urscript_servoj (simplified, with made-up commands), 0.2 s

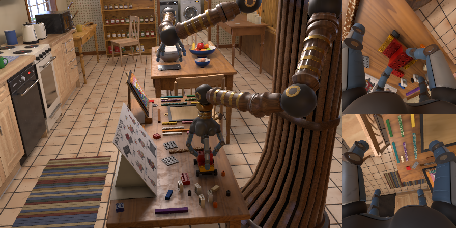R joints 29 66 79 95 -67 -102 -130, 259 -852 1074, 0 0 -100, 98 18 0, 195, tips 0 -110 179, 109 0 179, 0 109 179, -109 0 179. L joints 41 57 -112 109 52 -83 52, 513 66 848, 0 0 -100, -91 42 0, 57, tips 0 39 178, 118 0 177, 0 -38 177, -115 0 177. Torso joints 483. Base. Camera 1150 1199 1598, -36 -85 -39, -91 41 -4
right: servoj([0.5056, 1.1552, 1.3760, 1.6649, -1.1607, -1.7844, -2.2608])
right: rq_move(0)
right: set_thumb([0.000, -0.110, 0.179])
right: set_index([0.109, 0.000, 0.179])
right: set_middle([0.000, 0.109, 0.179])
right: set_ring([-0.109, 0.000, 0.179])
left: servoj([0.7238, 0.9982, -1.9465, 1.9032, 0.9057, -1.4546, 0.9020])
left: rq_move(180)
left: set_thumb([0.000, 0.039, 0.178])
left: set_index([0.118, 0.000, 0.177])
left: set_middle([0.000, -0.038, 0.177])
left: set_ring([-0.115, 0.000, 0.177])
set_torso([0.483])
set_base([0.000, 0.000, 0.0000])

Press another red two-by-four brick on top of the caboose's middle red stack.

left: servoj([0.7204, 0.9990, -1.9451, 1.9002, 0.9097, -1.4588, 0.9016])
left: rq_move(200)
left: set_thumb([0.000, 0.018, 0.168])
left: set_index([0.118, 0.000, 0.176])
left: set_middle([0.000, -0.008, 0.163])
set_base([0.000, 0.000, -0.0004])
